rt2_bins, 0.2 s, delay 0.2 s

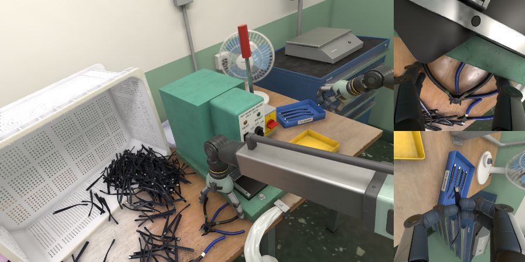R 736 -261 896, 75 -9 -66, 66 4 75, 2, tips 0 -11 129, 12 8 130, -12 8 130. L 692 328 777, -1 12 -99, -93 -36 -3, 126, tips 0 76 145, 12 -76 146, -12 -74 147. Camera 248 565 1450, 74 -36 -57, -54 -82 -19

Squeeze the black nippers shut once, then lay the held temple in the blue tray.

0 162 129 116 144 125 138 255 128 128 128 128 128 128 128 128 128 128 128 130 128 128 128 0 128 127 128 128 129 128 128 128 128
